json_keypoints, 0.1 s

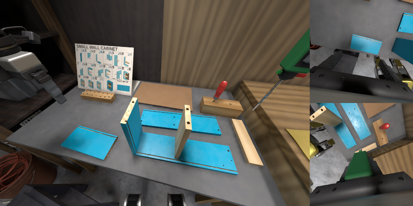R 359 -333 383, 0 0 -100, 91 -42 0, 42. L 359 329 262, 1 -1 -100, -25 -97 1, 110. Base. Head 0 44. Camera 123 0 461, 72 0 -70, 0 -100 0
{"right": {"points": [359.2, -333.0, 503.4, 331.0, -319.7, 383.5, 387.1, -345.7, 383.4]}, "left": {"points": [357.8, 330.1, 381.7, 342.4, 266.4, 262.1, 375.2, 391.9, 261.4]}, "base": [0.0, 0.0, 0.000], "head": [0.000, 0.770]}

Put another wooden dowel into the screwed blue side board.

{"right": {"points": [358.6, -333.3, 504.5, 335.1, -322.2, 384.6, 381.8, -343.8, 384.5]}, "left": {"points": [356.8, 329.9, 382.1, 341.7, 266.2, 262.4, 374.5, 391.7, 261.8]}, "base": [17.1, -1.0, -0.090]}
